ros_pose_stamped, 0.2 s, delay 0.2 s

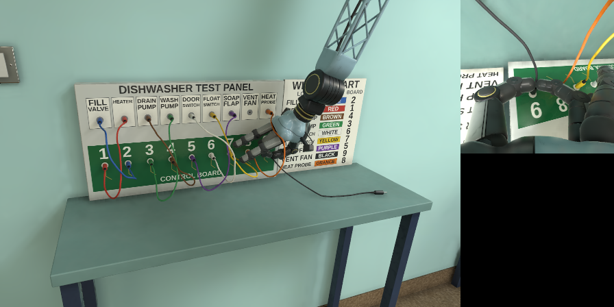R 751 -105 98, 53 10 -84, 21 95 24, 0, tips 0 -15 158, 30 115 164, 0 8 159, -30 117 164. Camera 118 626 450, 70 -62 -34, -66 -75 3
pose: {position: {x: 0.7506, y: -0.1049, z: 0.0984}, orientation: {x: 0.135, y: 0.950, z: 0.091, w: 0.266}}
gripper: {position: 0.0000}
thumb: {thumb_x: 0.0000, thumb_y: -0.0150, thumb_z: 0.1577}
index: {index_x: 0.0303, index_y: 0.1154, index_z: 0.1644}
middle: {middle_x: 0.0000, middle_y: 0.0075, middle_z: 0.1587}
ring: {ring_x: -0.0303, ring_y: 0.1172, ring_z: 0.1635}

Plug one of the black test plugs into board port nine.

pose: {position: {x: 0.7650, y: -0.1113, z: 0.1029}, orientation: {x: 0.133, y: 0.949, z: 0.088, w: 0.270}}
gripper: {position: 0.0004}
thumb: {thumb_x: 0.0000, thumb_y: -0.0082, thumb_z: 0.1540}
index: {index_x: 0.0303, index_y: 0.1139, index_z: 0.1661}
middle: {middle_x: 0.0000, middle_y: -0.0015, middle_z: 0.1545}
ring: {ring_x: -0.0303, ring_y: 0.1120, ring_z: 0.1674}
